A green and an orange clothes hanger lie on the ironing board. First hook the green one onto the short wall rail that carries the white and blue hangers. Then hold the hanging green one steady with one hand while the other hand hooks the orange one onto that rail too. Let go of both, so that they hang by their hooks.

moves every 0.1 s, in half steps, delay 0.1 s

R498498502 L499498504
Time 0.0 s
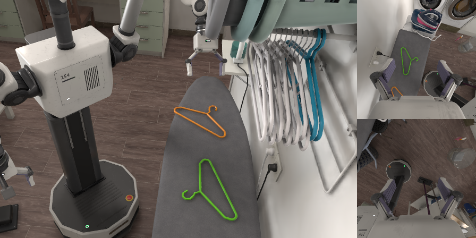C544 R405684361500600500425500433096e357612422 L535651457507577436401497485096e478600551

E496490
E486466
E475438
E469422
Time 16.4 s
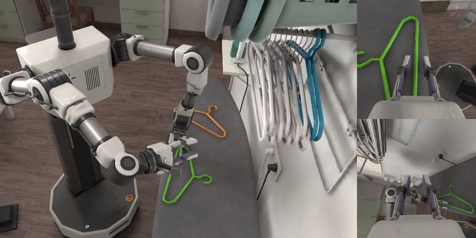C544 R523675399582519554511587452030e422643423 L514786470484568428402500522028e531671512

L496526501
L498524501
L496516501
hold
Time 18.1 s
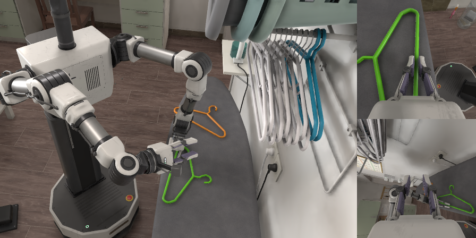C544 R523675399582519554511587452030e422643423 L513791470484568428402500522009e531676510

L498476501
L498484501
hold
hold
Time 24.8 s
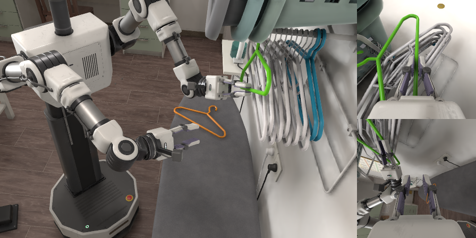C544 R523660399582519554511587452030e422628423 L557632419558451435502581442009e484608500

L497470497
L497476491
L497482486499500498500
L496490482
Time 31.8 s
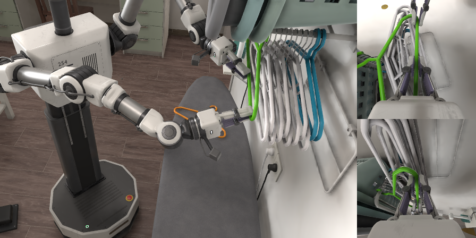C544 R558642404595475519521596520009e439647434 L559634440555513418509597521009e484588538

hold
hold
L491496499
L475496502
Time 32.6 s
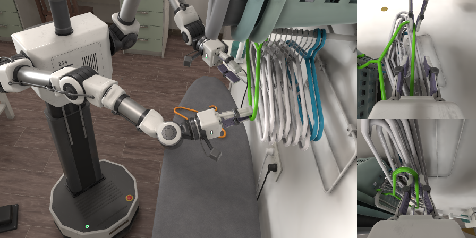C544 R558642404595475520521596519009e439647434 L552638442555514418507597521036e479587537

L479600505496504514500
L484612508494504519500
L484612510493506522500
L481610513493508522500
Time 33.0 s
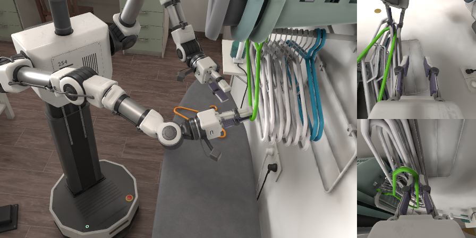C544 R559642404595475520521596520009e439648434 L548659443551516416497598517036e484591531

L480608515491508522500
L479608518489508525500
L480608522489508529500
L482606527489506529500
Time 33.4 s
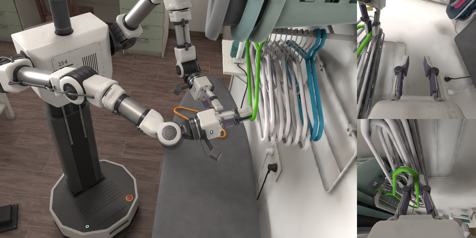C544 R558642404595475520521596520009e439647434 L545681446544518412481598511036e499600526

L484606533487504532500
L486602541488502534500
L488600546487500536500
L491596554486496534500
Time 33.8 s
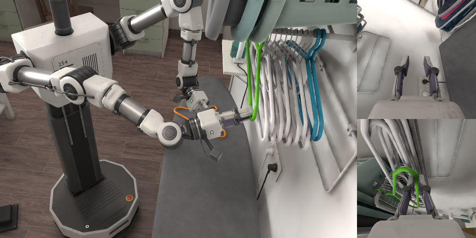C544 R559642404595475520521596520009e439647434 L543703453537520409459591503036e516615525

L493596559488494534500
L493590566490492533500
L494586570490490533500
L494582576490488533500
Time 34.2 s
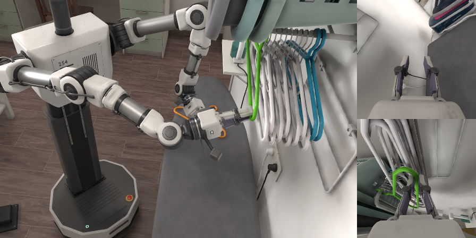C544 R559642404595475520521596520009e439647434 L542722465537521409439579493036e531633530

L493580580492486532500
L492574583494484532500
L489570586493482530500
L488566589495480529500
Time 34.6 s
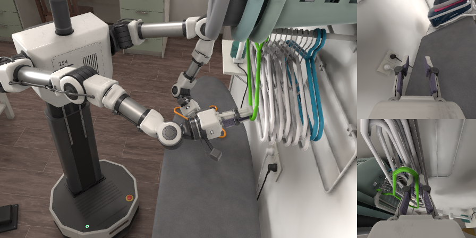C544 R559642404595475520521596520009e439647434 L541739482541524412424562481036e541650542

L485564592494478527500
L483560594496478527500
L482558597496476527500
L480552597498476524500
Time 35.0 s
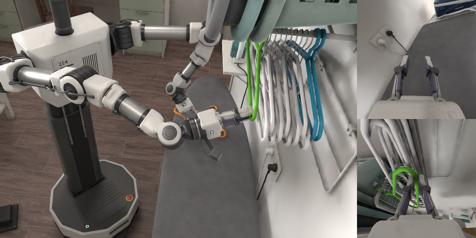C544 R559642404595475520521596520009e439647434 L538752501549529418417545467036e545665557

L476548599498474524500
L473544602499474523500
L471540603499472522500
L469536603501472521500
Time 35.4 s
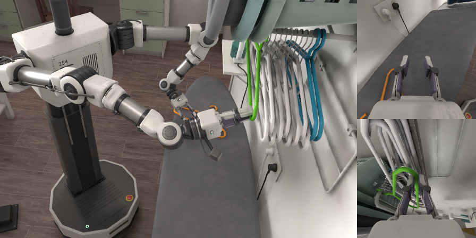C544 R559642404595475520521596520009e439647434 L534762522558537427418530451036e544676573

L467532602501472521500
L465528603500470519500
L463524603502470518500
L463520603501468516500
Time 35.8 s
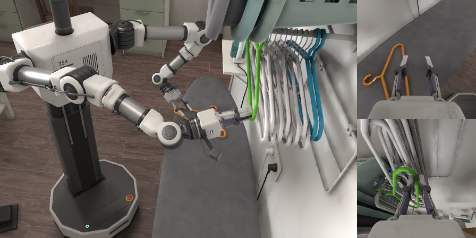C544 R558642404595475520521596520009e439647434 L527769543565546440427519435036e540684589

L462518599501470516500
L470518580502476512500
L479516556501482508500
L489510529
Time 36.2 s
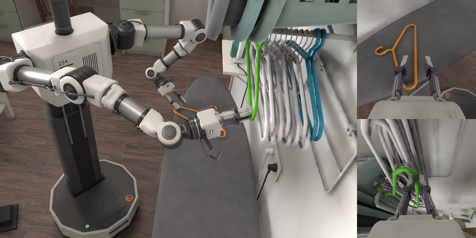C544 R558642404595475520521596520009e439648434 L521773562571553453439513422036e535687600

hold
hold
hold
hold
hold
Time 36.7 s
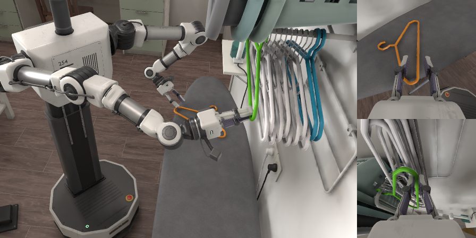C544 R558642404595475520521596520009e439648434 L520774564571554455440512421036e535689599

hold
L497500497
hold
hold
hold
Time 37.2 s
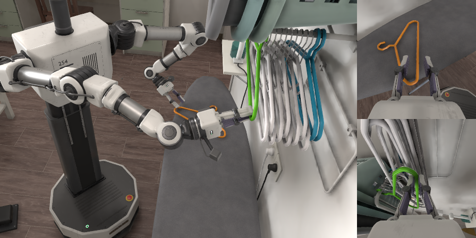C544 R558642404595475520521596520009e439648434 L521774564571554455440512421036e536690597

L503514503503498501492
L511532502
L515546495
L513550489
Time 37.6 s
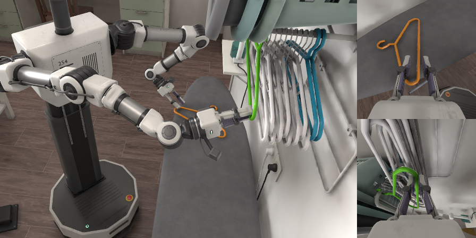C544 R558642404595475519521596520009e439647434 L522777564571554456441513420028e538692591

L508542487
L503532490499500498500
L499526496
L497526497
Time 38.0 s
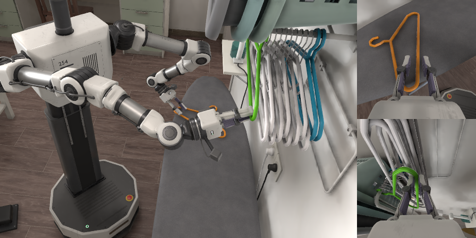C544 R559642404595475520521596520009e439648434 L524786562571554455441512421028e540703573

L497524497
L495522497
L496514499
hold
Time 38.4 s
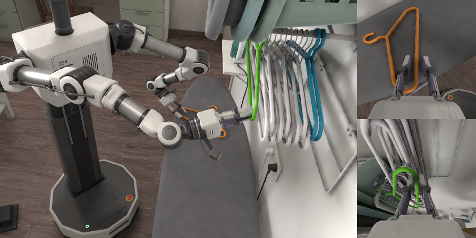C544 R558642404595475520521596520009e439647434 L524791562571554455440512421028e539710565

hold
hold
hold
L498500501503500501472
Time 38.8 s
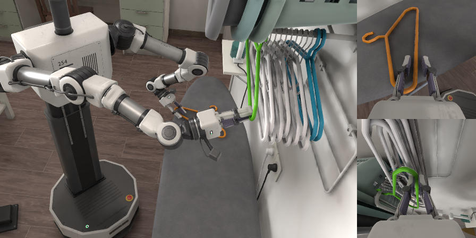C544 R558642404595475520521596520009e439648434 L524791562572553455441512420028e538710564

hold
L498498501
L498494501
L502482506
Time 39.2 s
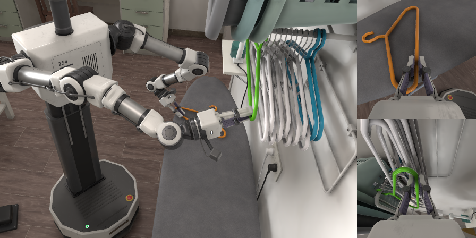C544 R559642404595475520521596520009e439648434 L524792562571554455441512420009e539710564

L503466509503498501500
L501446508
L496434501
L492440494497502497500
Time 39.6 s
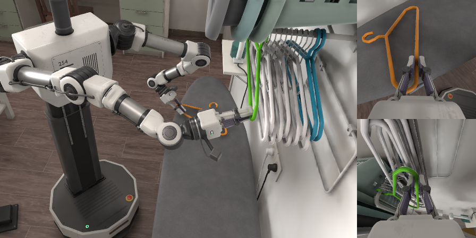C544 R559642404595475520521596520009e439647434 L525785563571555457442513420009e540701575

L490456491495504497500
L494476494
hold
hold
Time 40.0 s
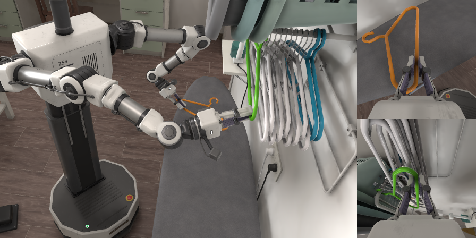C544 R558642404595475520521596520009e439647434 L524777562571554455441512421009e538690592

L497498499499500498500
hold
hold
hold
